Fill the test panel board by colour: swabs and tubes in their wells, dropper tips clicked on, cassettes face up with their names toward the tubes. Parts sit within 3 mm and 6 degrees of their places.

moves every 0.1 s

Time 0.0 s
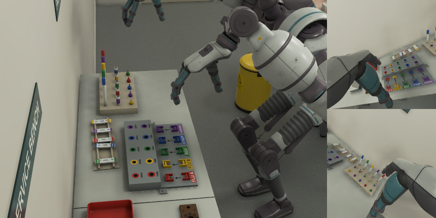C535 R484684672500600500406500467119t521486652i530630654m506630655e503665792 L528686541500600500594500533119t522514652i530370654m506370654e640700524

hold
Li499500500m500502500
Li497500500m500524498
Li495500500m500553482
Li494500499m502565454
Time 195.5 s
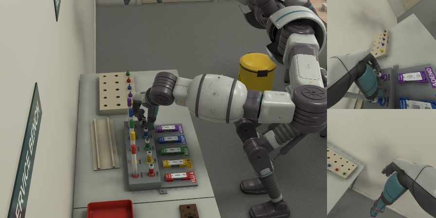C535 R481684725500600500400500490119t521486652i530630654m506630655e535669833 L484744580485599498553507415016t524469633i526418635m509446587e611692528

Lt500502500i499495500m500500506
Lt500499500m500500504
Lm500500503
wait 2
L500499500
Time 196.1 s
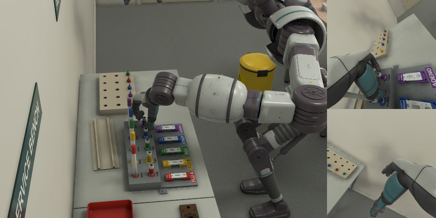C535 R481684725500600500400500490119t521486652i530630654m506630655e535669833 L484744580485599498553507415018t524469633i525415635m509446592e611692528

hold
L500499500
L500498500
L500489500
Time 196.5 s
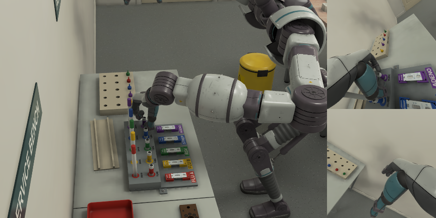C535 R481684725500600500400500490119t521486652i530630654m506630655e535669833 L484743580485599498553507415018t524469633i525415635m509446592e611692528

L501479501
L507467505501499499500
L513462512
L515473527500498500500
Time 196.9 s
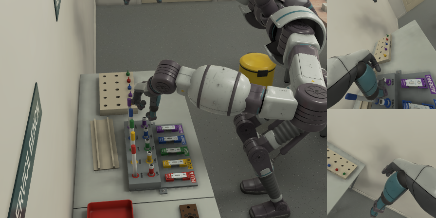C535 R481684725500600500400500490119t521486652i530630654m506630655e535669833 L486732582485599499554507416018t524469633i525415635m509446592e612691528

L512489541
L501500549500498500500e488495501
L488501551500498500500
L480500551500498500500
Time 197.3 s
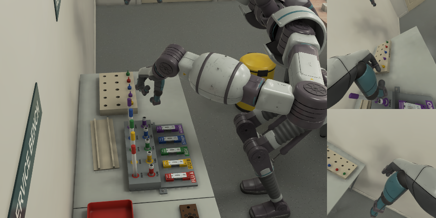C535 R481684725500600500400500490119t521486652i530630654m506630655e535669833 L488729600485599498556507418018t524469633i525415635m509446592e608689529

L478500551501497500500
L478500550501497501500e461492510
L478500550501497501500e459491513
L479500549500498501500e458491515
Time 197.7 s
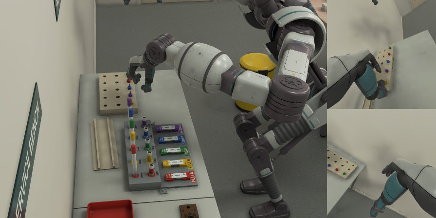C535 R481684725500600500400500490119t521486652i530630654m506630655e535669833 L479729621485599498560507420018t524469633i525415635m509446592e591686534

L479502550500498501500e457493517
L479507549500497501500e459493518
L480511549
L482514548500498501500
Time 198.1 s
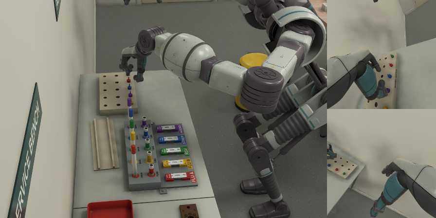C535 R481684725500600500400500490119t521486652i530630654m506630655e535669833 L471731642485599497562507422018t524469633i525415635m509446592e574683542

L486520546500498501500
L489519537e472501517
L493516526501499501500
L496508512
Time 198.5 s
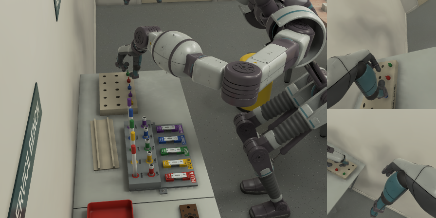C535 R481684725500600500400500490119t521486652i530630654m506630655e535668833 L466738658485599497564507423018t524469633i525415635m509446592e561683549

hold
L500500499
hold
hold
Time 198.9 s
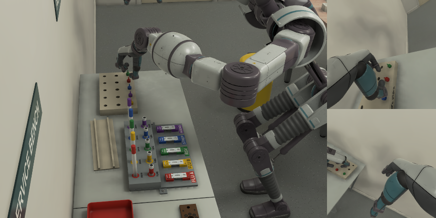C535 R481684725500600500400500490119t521486652i530630654m506630655e535668833 L466739658484599497564508424018t524469633i525415635m509446592e561684550

hold
L499509500t500497500i500503500
L499518500t500495500i500505500
L500522500
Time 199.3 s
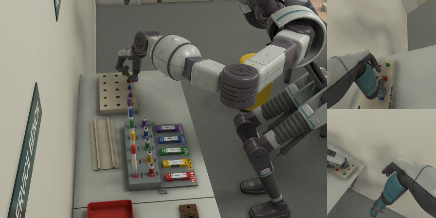C535 R481684725500600500400500490119t521486652i530630654m506630655e535668833 L466744658484599497564508424013t524465633i526418635m509446592e560686550

L500518500i500505500
L500512500i500505500
L500507500t500499500i500505500
Lt500498500i500505500
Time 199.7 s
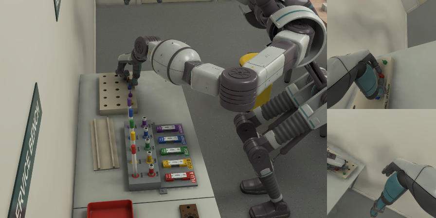C535 R481683725500600500400500490119t521486652i530630654m506630655e535668833 L466748658484599497564508424008t524463633i526424635m509446592e560689550

Lt501497500i501505500
Lt501497500i501505500
Lt500496500i500505500
Lt501500500i500501500
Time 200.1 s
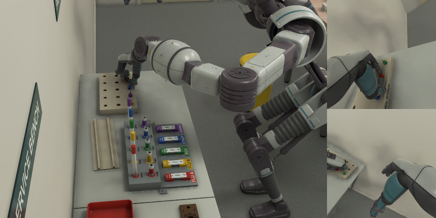C535 R481684725500600500400500490119t521486652i530630654m506630655e535668833 L466748659484599497564508424003t524461633i527429635m509446592e560689550

Lt501497498i501503498m500500498
L500501500t501494497i501506497m500501496
L500490499t501493497i501506497e500491501
L501476498t501492498i501507497m500500496
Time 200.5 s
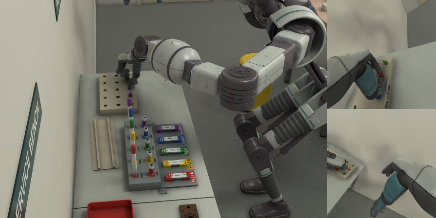C535 R481684725500600500400500490119t521486652i530630654m506630655e535668833 L466745658484599497564508424001t524460632i527430634m509447589e560688550

L504460490i501507497m500500496
L509455480500501500500m500500496
L513462465t501492497m500500496
L517476453500501499500e537496479
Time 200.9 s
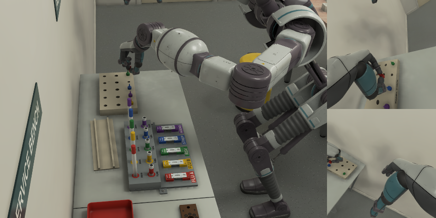C535 R481684725500600500400500490119t521486652i530630654m506630655e535668833 L470730648484599497563508423001t524459633i527430635m509446583e567683545

L519490446499501499500m500500496e543502477
L520497445e545506478
L520499445500501499500e546506480
L521500444500501499500m500498498e545507483
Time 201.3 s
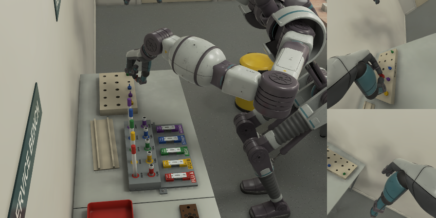C535 R481684725500600500400500490119t521486652i530630654m506630655e535669833 L476728628484599497562508422001t524459633i527430635m509446580e586684536

L521500444500502499500e544507485
L521502444
L520501445499501499500
L520500445499501499500
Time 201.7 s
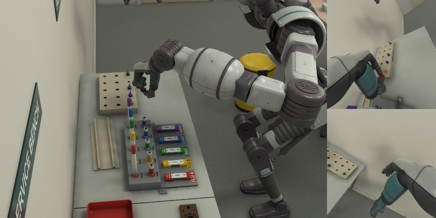C535 R481684725500600500400500490119t521486652i530630654m506630655e535669833 L486728602484599497561507421002t524459633i527430635m509444579e604688530

L520500445
L520500444500501499500
L520500444499502499500
L520500445
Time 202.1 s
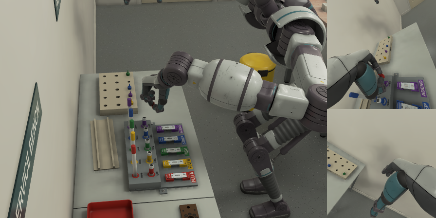C535 R481684725500600500400500490119t521486652i530630654m506630655e535669833 L493728579485599497559507419002t524459633i527430635m509444579e619691527

L520500445
L521500445500501499500
L521500445
L520500445499501499500
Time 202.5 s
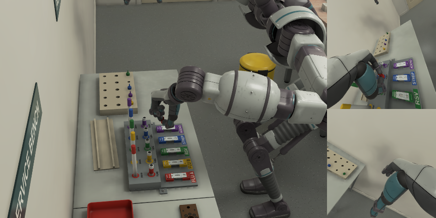C535 R481684725500600500400500490119t521486652i530630654m506630655e535669833 L502728556485599497558507419002t524459633i527430635m509444579e630692527

L518501445499501499500
L515500445
L506503444499501499500
L494505445
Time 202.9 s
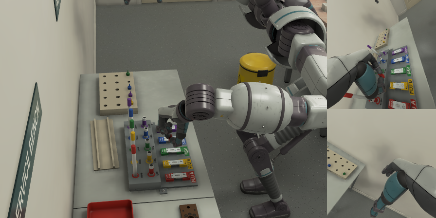C535 R481683725500600500400500490119t521486652i530630654m506630655e535669833 L506728533485599497556506418002t524459633i527430635m509444579e634693527

Re501500500 L478507450499501499500e467496499
L467508458e457495500
L466506471e458494501
L474505483e469496502
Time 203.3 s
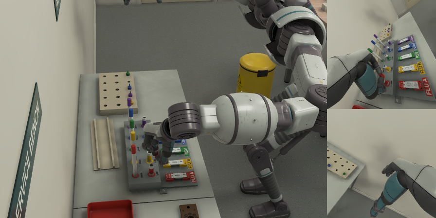C535 R481684725500600500400500490119t521486652i530630654m506630655e535669833 L494732517486599498556506417002t524459633i527430635m509444579e619691527

L485501492
hold
hold
hold
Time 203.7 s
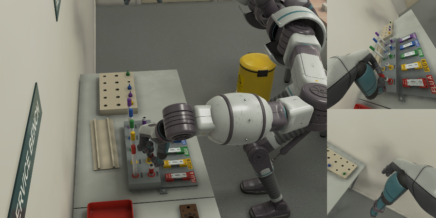C535 R481683725500600500400500490119t521486652i530630654m506630655e535669833 L492731516486599497556505417002t524459633i527430635m509444579e615690528

L499504499
L499508499
L499509499
L498507500
